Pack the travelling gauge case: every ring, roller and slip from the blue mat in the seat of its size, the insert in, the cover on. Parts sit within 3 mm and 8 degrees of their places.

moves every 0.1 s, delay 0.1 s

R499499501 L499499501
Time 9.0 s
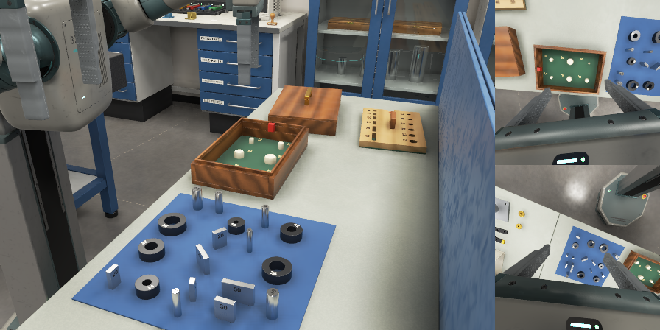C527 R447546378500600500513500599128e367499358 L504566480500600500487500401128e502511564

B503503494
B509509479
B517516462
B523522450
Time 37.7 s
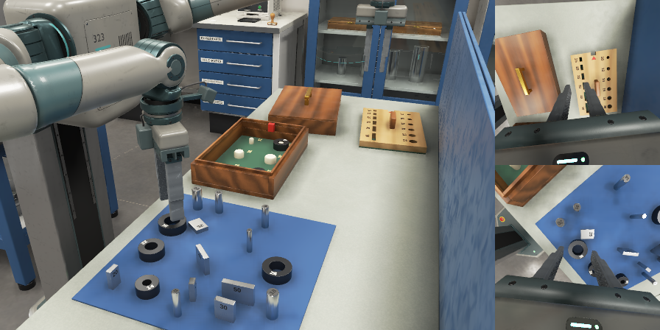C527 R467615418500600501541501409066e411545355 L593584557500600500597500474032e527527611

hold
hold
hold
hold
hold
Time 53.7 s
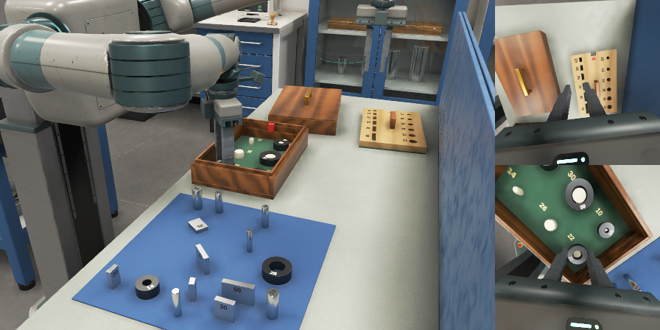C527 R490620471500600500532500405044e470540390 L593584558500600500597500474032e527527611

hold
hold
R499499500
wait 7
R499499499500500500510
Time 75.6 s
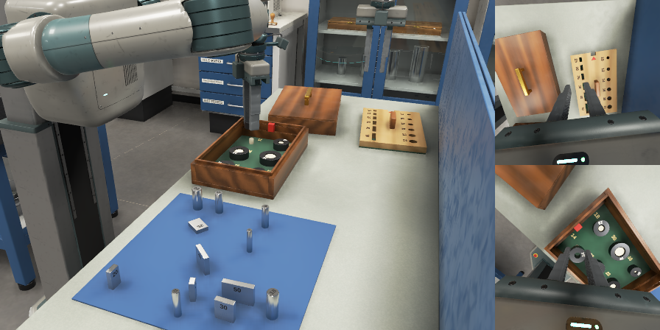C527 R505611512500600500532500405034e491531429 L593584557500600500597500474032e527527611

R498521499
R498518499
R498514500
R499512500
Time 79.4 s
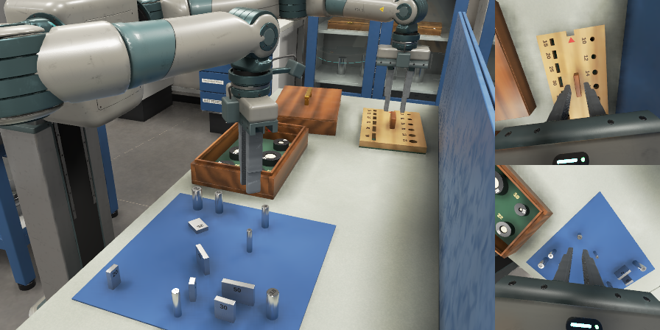C527 R504601412500600500532500405022e433535363 L606608539500600500597500474032e535539589

R498522466
R499523482
R499518493
hold
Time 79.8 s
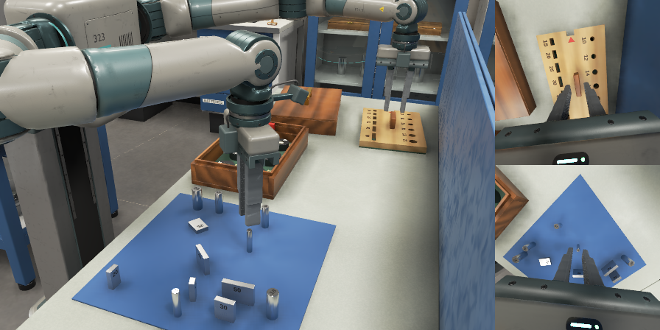C527 R504608401500600500532500405022e429540361 L606608539500600500597500474032e535539589

R499503500
hold
hold
hold
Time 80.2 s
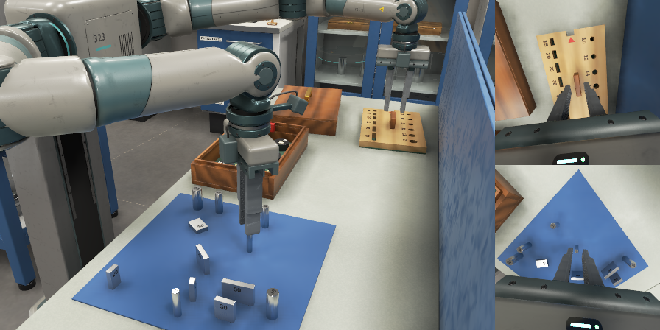C527 R504610400500600500532500405022e428540360 L606608539500600500597500474032e535539588

hold
R499499501
R499499503
hold
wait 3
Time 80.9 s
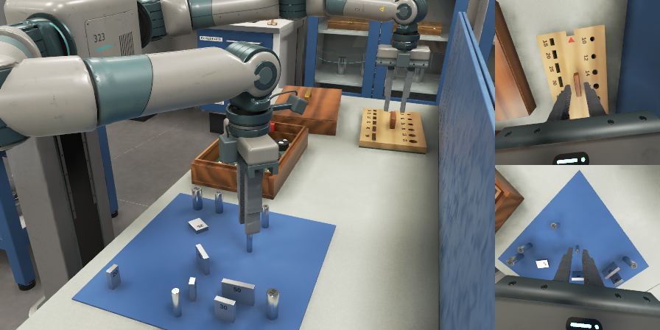C527 R504610401500600500532500405022e429540361 L606608539500600500597500474032e535539588

L499506501
L499513501
L499520501
L499521501
L499518501
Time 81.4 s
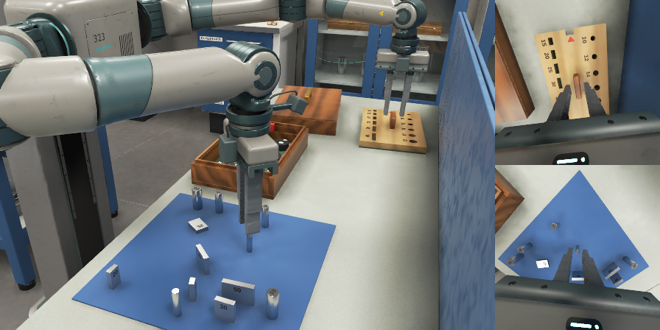C527 R504610401500600500532500405022e429540361 L606613539500600500597500474032e536542589

L499513501
L498508501
hold
hold
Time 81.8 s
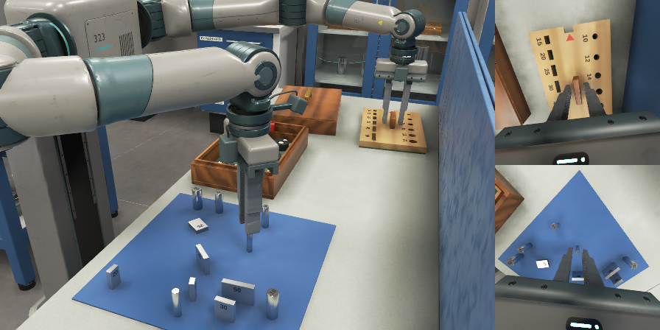C527 R504610401500600500532500405022e429540361 L606617539500600500597500474032e536544589

L499499500500500500468
hold
hold
hold
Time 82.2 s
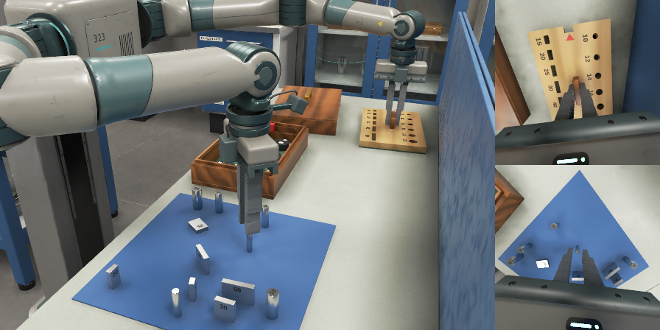C527 R504610401500600500532500405022e429540361 L606618539500600500597500474014e536544589

L499497501
L498488500
L496477499
L487465494500501500500
L476460489
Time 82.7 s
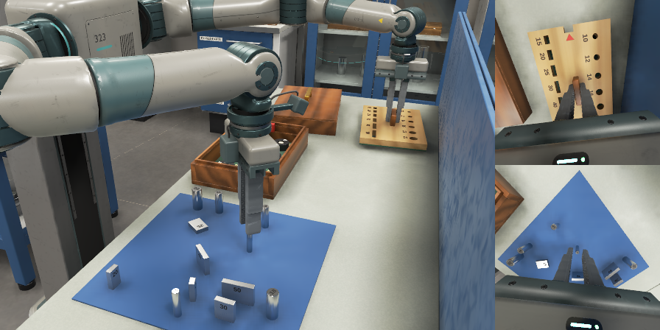C527 R504610401500600500532500405022e429540361 L604611538500600501597500474014e536541589

L464464483
L456472479499501500500
L451480476499502500500e496486512
L449485475e497488508
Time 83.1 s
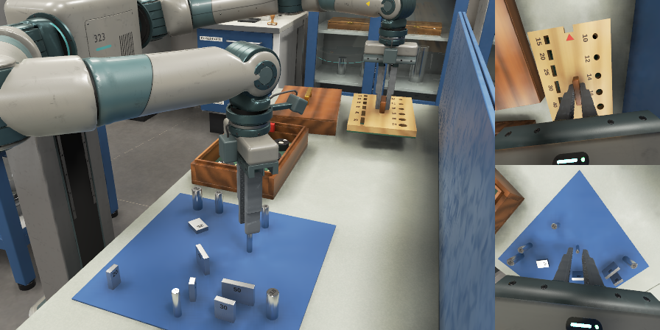C527 R504610401500600500532500405022e429540361 L589602531501600500596499472014e534535596

L448487475500502501500e497490505
L447489474e498491501
L447488474500502501500e499491497
L447488474e499491496
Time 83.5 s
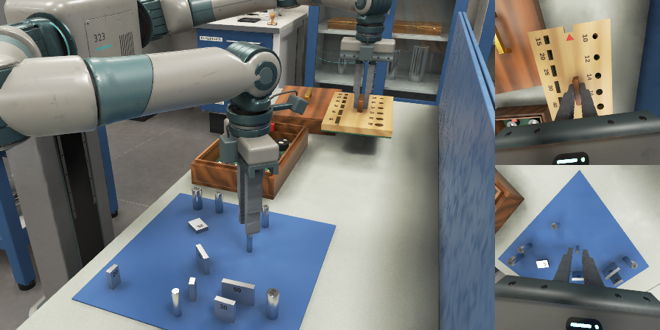C527 R504610401500600500532500405022e429540361 L571599521501600501596500471014e532531598

L447488474499502501500e500492493
L448489474e500490491
L448489474499502501500
L447489474
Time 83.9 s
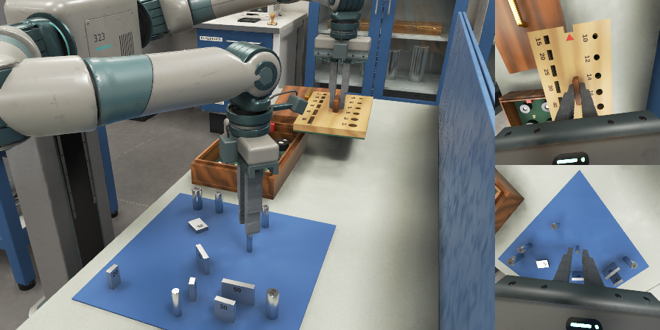C527 R504610401500600500532500405022e429540361 L556596514500600500595500469014e532527596

L447489474500502500500
L447488475
L448488474500502501500
L448488475500502501500
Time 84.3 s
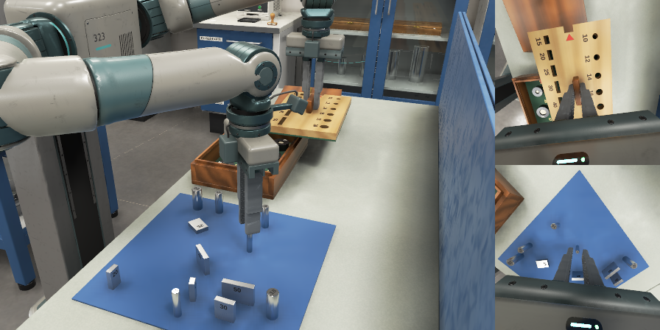C527 R504610401500600500532500405022e429540361 L536593503500600500595500467014e532524589

L448489474
L448490475500502500500
L448493475e499488467
L449498476e498489466
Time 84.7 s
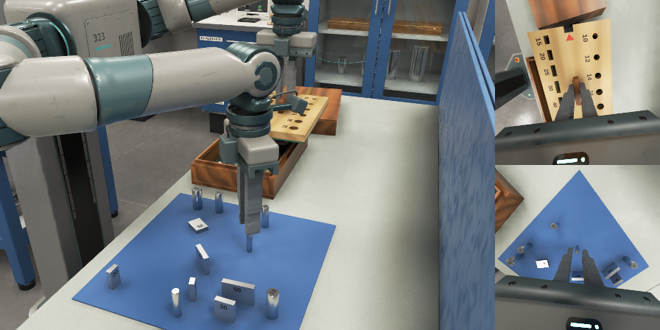C527 R504610401500600500532500405022e429540361 L520590495501600500594500466014e532519579

L456509479500501501500e500498468
L466519484e502507473
L480524491e503512481
L490522497499501500500
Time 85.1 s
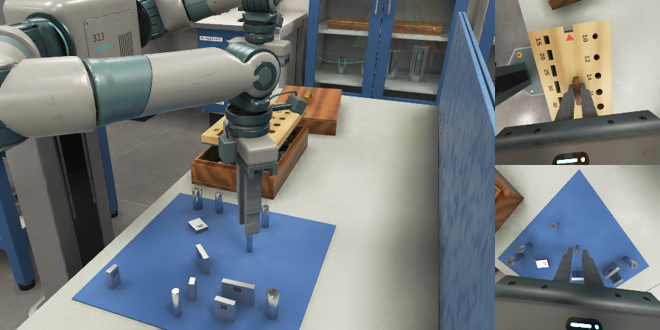C527 R504610401500600500532500405022e429540361 L508596488500600501594500465014e533520569

L496514500
L498505502
L499499502500500500500
hold
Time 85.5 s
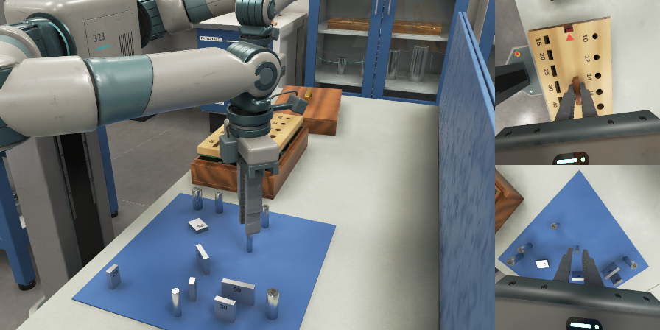C527 R504610401500600500532500405022e429540361 L507600488500600500593500464014e533522568

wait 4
L500498502
hold
hold
L499497501
hold
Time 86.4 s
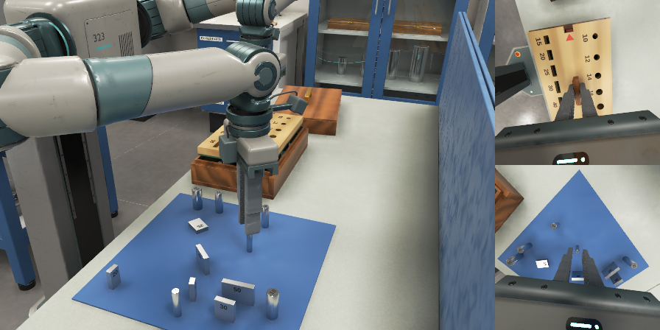C527 R504610401500600500532500405022e429540361 L507600488500600500593500464014e533522568

hold
L499498501
L499500502
L499503502
L499504502
L499504502
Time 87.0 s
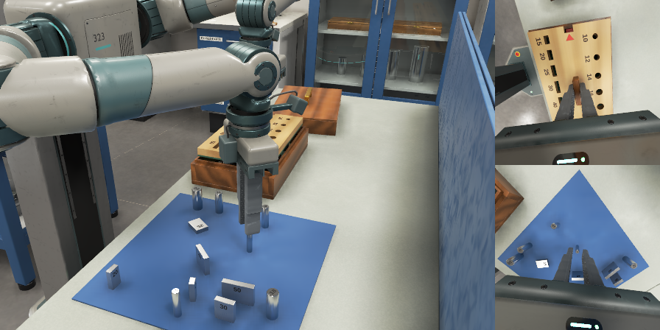C527 R504610401500600500532500405022e429540361 L507602488500600500593500464014e533523568

L499504502
L499503501
L500503501
L500503501
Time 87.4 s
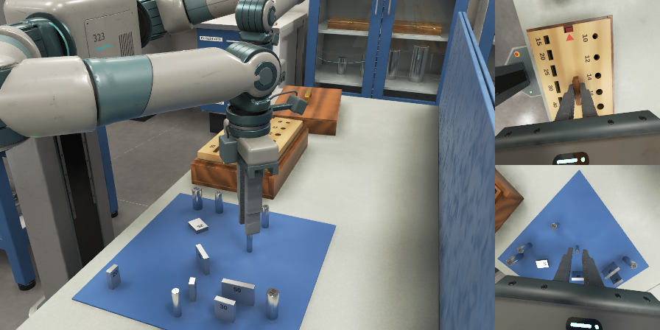C527 R504610401500600500532500405022e429540361 L507604488500600500593500464014e534524568

L499504501
L499504502
L499504502
L499504502
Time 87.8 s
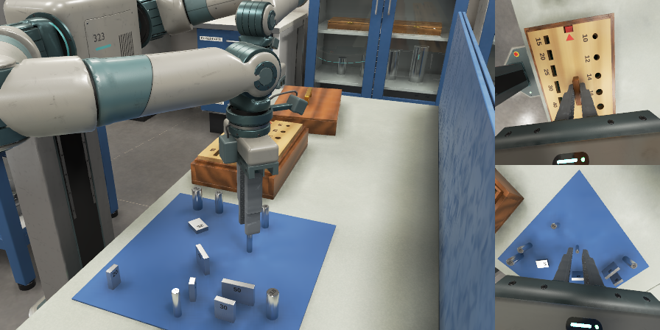C527 R504610401500600500532500405022e429540361 L507606489500600500593500464014e534526568

L499504501
L499504501
L499504501
L499503501
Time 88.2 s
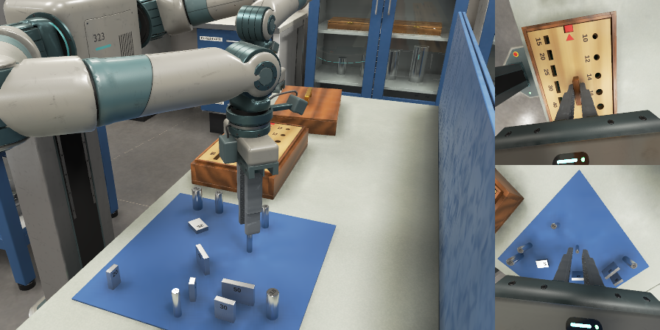C527 R504610401500600500532500405022e429540361 L507609489500600500593500464014e535527568

hold
hold
hold
L500498501
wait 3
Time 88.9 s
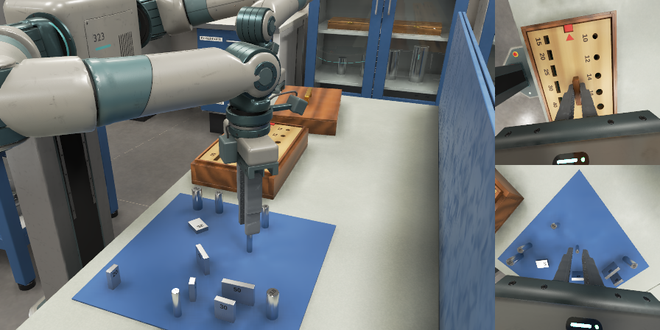C527 R504610401500600500532500405022e429540361 L507609488500600500593500464014e535527568

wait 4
L499499501500500500514
hold
hold
hold
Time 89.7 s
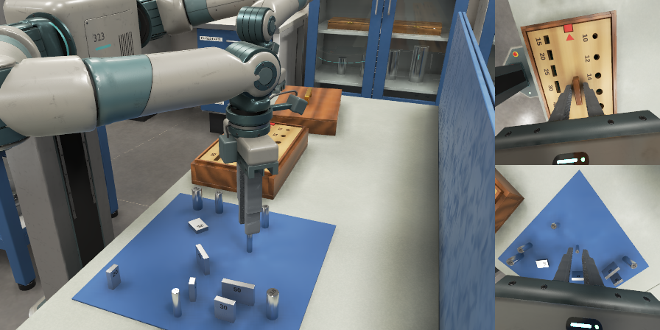C527 R504610401500600500532500405022e429540361 L507608488500600500593500464028e535527568

R500500501 L499498502
R500507501 L499489502
R499515502 L499477502
R499518502 L500462502
R499516501 L500456503
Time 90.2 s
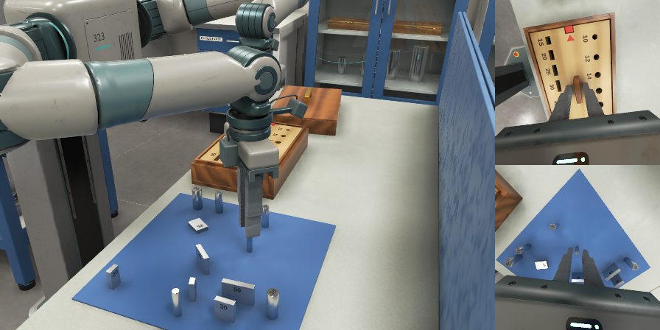C527 R504614401500600500532500405022e429542360 L507604489500600500593500464028e534524568

R499510501 L500466503
L500482503
hold
R500499501500500500478
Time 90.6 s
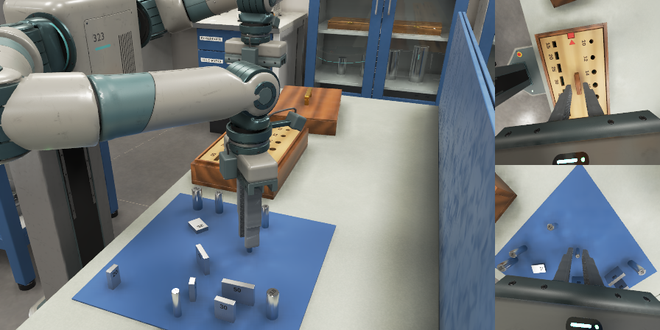C527 R504617401500600500532500405022e429544360 L507593489500600500593500464028e532519570

hold
hold
hold
R499496501 L501497505500500500504
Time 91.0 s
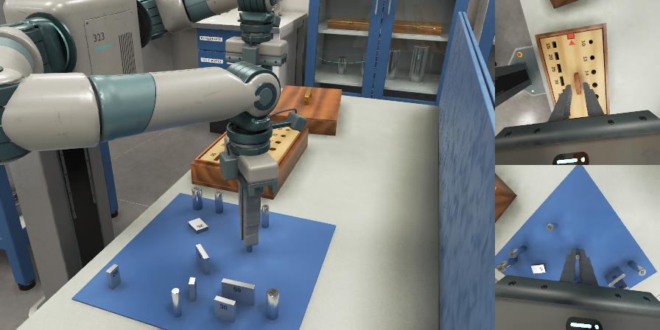C527 R504617401500600500532500405009e429544360 L508593489500600500593500464028e532519570

R499487501 L509488520500499500500
R500476504 L519479537500498500500e497493543
R502467514 L526480552499497500500e495496559
R505463527 L530486559e493502565
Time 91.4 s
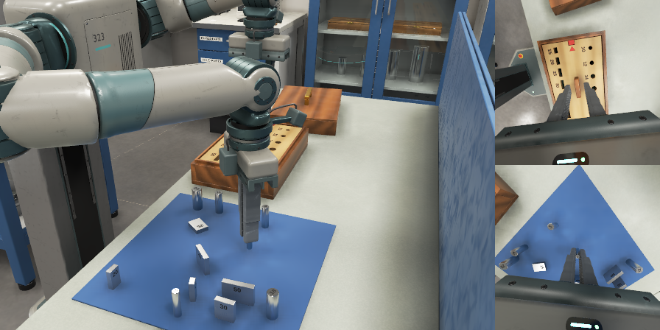C527 R504611402500600500532500405009e430541361 L513588499500600500594500466032e531517582

R509467541 L531493561500497500500e492509565
R512475552 L532496561e489511563
R513483559 L532497561501497500500e486511560
R513488562 L532497561501497500500
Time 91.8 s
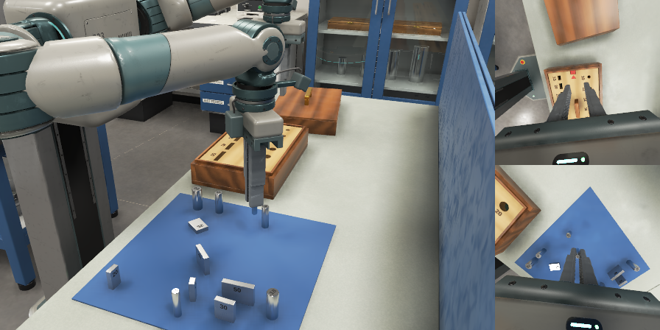C527 R507602415500600500532500405009e440535367 L523587517500600499595500468032e528520605

R513489563 L531497561501497500500
R514490563e543490531 L531498561501497500500
R514491563e543487535 L531498561500497499500
R514491562 L532498561501497499500
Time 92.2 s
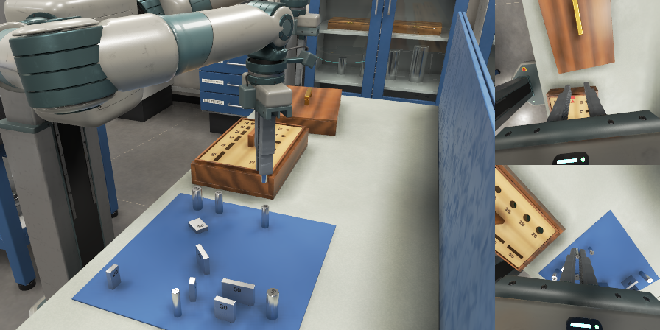C527 R512599437500600500532500405009e455531377 L534586539499600500596501472032e520525625

R513491562 L531497560501497499500
R513491562 L530497558501498500500e478510535
R513491562 L528497554501498500500
R513491562 L524497547
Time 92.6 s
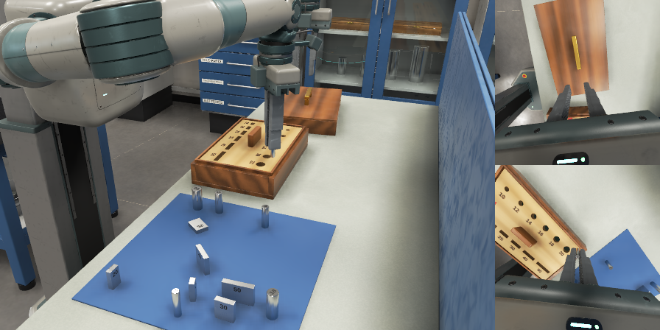C527 R517596459499600499532500405009e469528392 L545586560499600500597500475032e512530639

R513491562 L518498537501498499500
R513491562 L513498526
R513491562 L507498514
R513492561 L503498506
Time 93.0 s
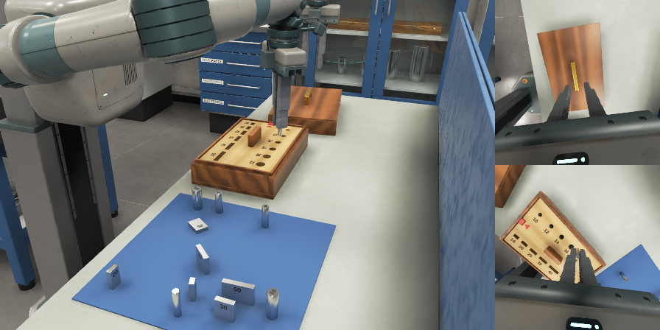C527 R522593481499600499532500405009e481525410 L552585572500600500597500477032e508532644

R513496561
R512502558 L499499500500500500500
R510513548 L498499499
R507522535
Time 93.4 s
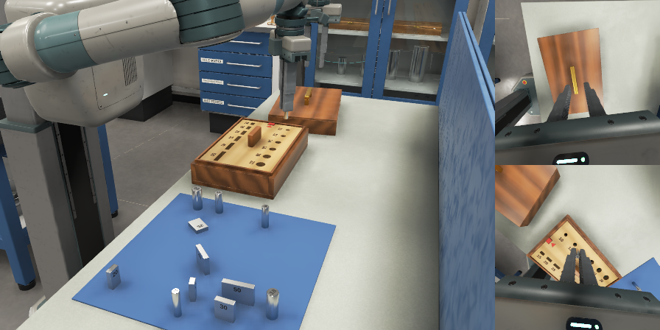C527 R528593504499600499532500405009e489525428 L552585573500600500597500477032e508532644

R503526519
R501523507
R499514501
hold
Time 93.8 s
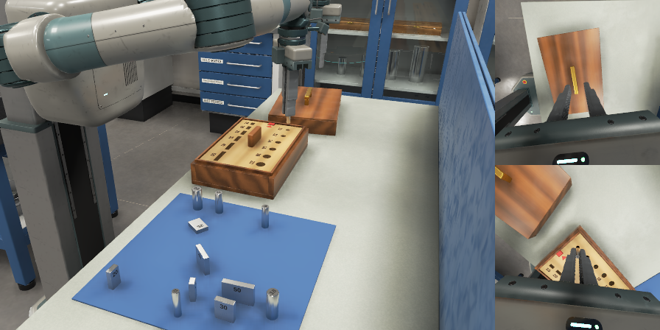C527 R529602509500600500532500405009e491530432 L552585573500600500597500477032e508532644

hold
hold
hold
hold
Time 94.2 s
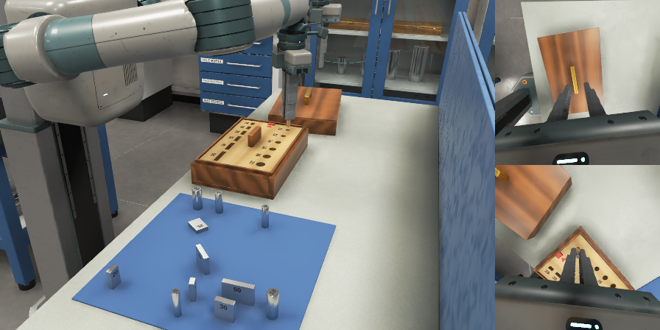C527 R529602509500600500532500405009e491530432 L552585573500600500597500477032e508532644

hold
R498499499
R498499498 L498498498
L498498497
R498499498
hold
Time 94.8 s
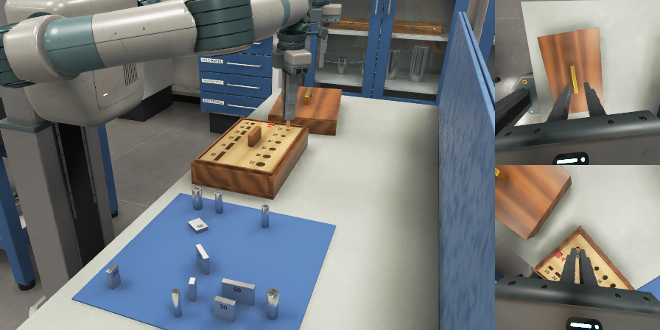C527 R529602508500600500532500405009e491530432 L552585572500600500597500477032e508532644

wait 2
R499500499
R499501499
R499503499
R499504500
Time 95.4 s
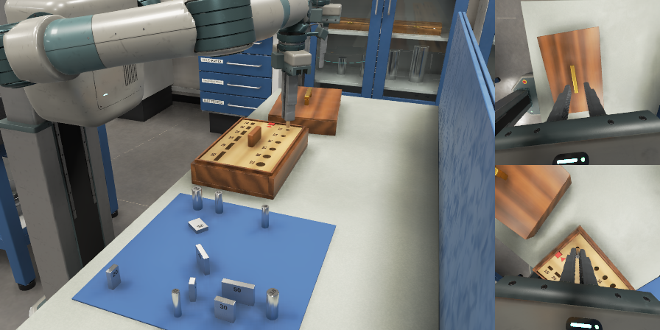C527 R529603508500600500532500405009e491531432 L552585572500600500597500477032e508532644

R499505500
R499505500
R499505499
R499505499
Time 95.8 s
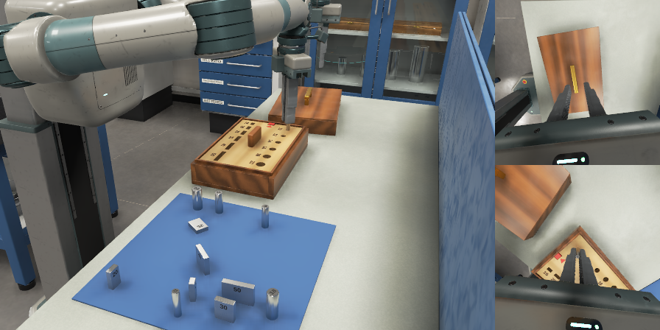C527 R529605508500600500532500405009e492532432 L552585572500600500597500477032e508532644

R498505499e501501502
R499505499
R499504500
R499504500
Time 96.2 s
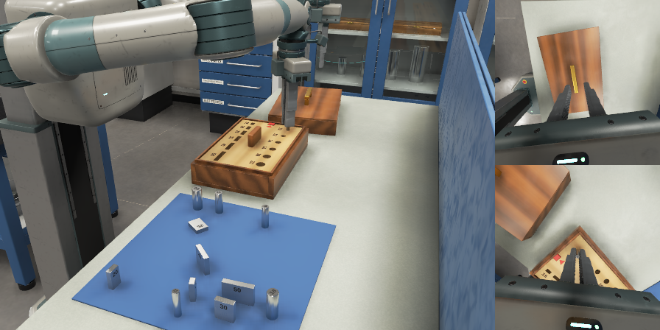C527 R529607508500600500532500405009e492532432 L552585572500600500597500477032e508532644

R499504500
hold
hold
R498499499
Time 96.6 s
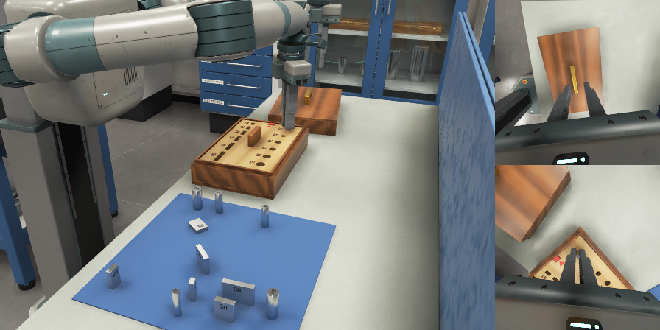C527 R529608508500600500532500405009e492533432 L552585572500600500597500477032e508532644

hold
hold
R499499499500500500510
R499499499500500500508
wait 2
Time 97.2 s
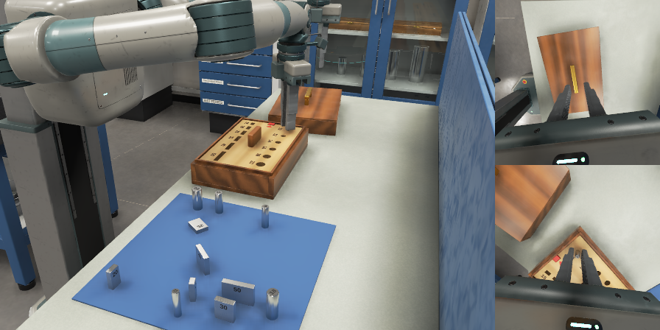C527 R529608508500600500532500405017e492533432 L552585572500600500597500477032e508532644

hold
R499491500
R498480499
R497466497500499499500
R495456494500497499511
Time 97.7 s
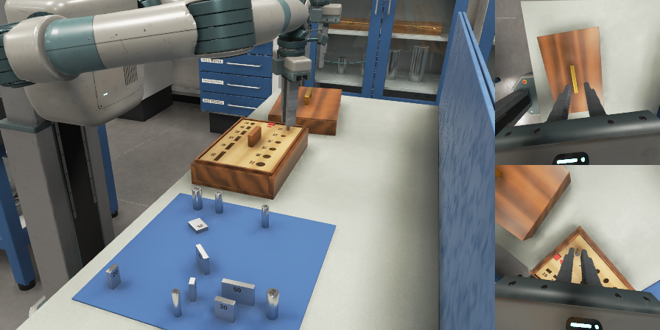C527 R529603508500600500533500405017e491530432 L552585572500600500597500477032e508532644

R488460480500495500500
R480470463500492500500
R472485449500490500500
R469495443500489500500
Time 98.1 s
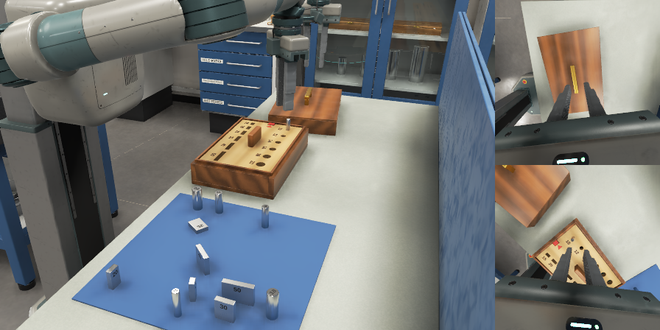C527 R523591498501600500540499409028e486524421 L552585573500600500597500477032e508532644

R468502442500489501500
R468506442500488501500
R468508443500487501500
R468508442500487501500
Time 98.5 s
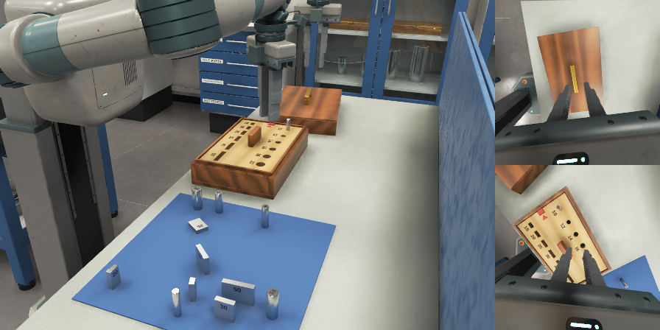C527 R513593478501600500553500415028e476526401 L552585572500600500597500477032e508532644

R467507442500487501500e461510449
R467507442500487501500e457509450
R467507442499488501500
R468508442499488501500
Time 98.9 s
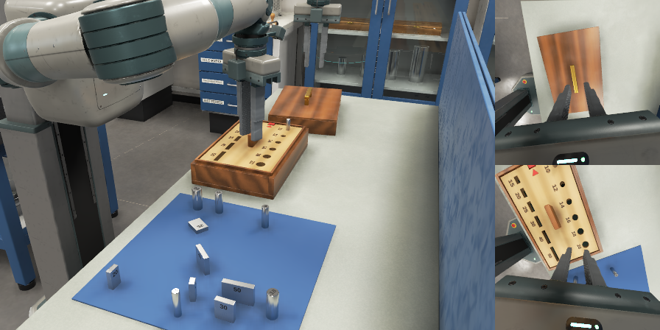C527 R502596458501600501566500425028e461529383 L552585572500600500597500477032e508532644

R469510443499488501500
R470514445500489500500
R473519452500490500500
R478525461500492500500
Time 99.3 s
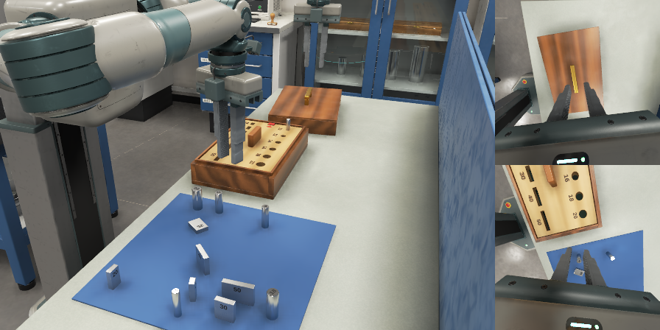C527 R492600439501600501575500434028e443536368 L552585572500600500597500477032e508532644

R485527475499494501500
R492525488e490512493
R497517496
R499508499500499500500
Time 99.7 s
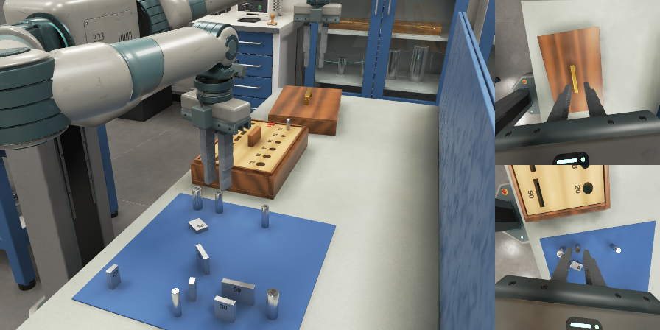C527 R488609432500600500579500438028e437541364 L552585572500600500597500477032e508532644

hold
hold
hold
hold
hold
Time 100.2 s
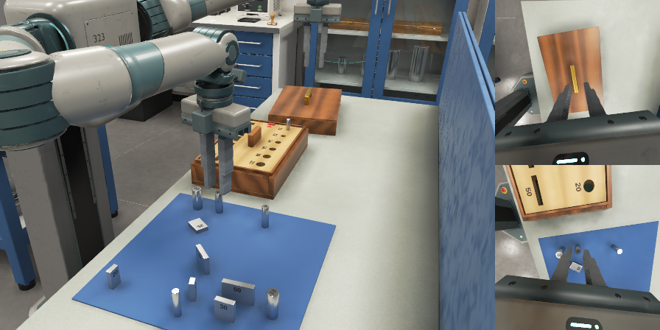C527 R489610432500600500579500439028e437541364 L552585572500600500597500477032e508532644

hold
R499500501
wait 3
R499507500
R499515500
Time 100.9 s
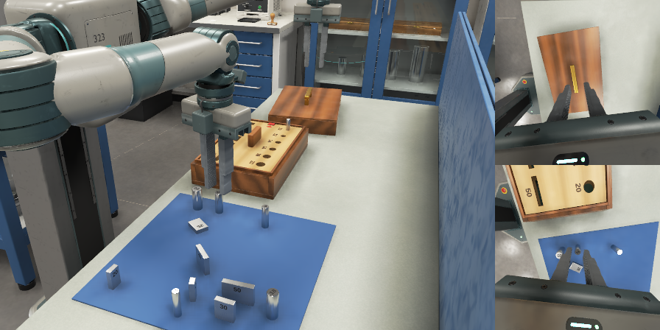C527 R489610432500600500579500439028e437541364 L552585572500600500597500477032e508532644

R499519499
R499518499
R499511499
hold
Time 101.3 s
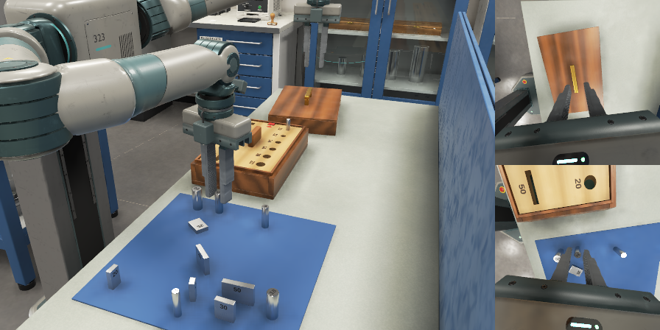C527 R489616432500600500579501439028e438545364 L552585572500600500597500477032e508532644

hold
R499499500500500500472
hold
hold
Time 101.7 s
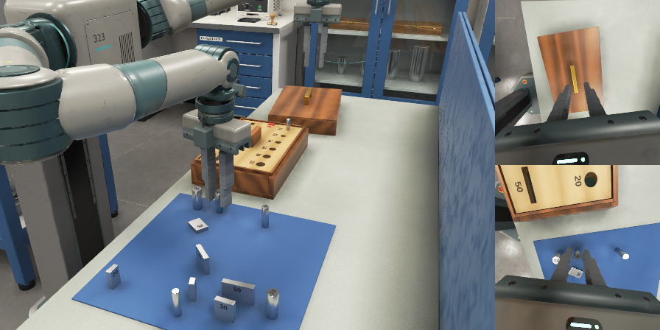C527 R489617432500600500579500439016e438545364 L552585572500600500597500477032e508532644

hold
R499498500
R499489501
R500478502
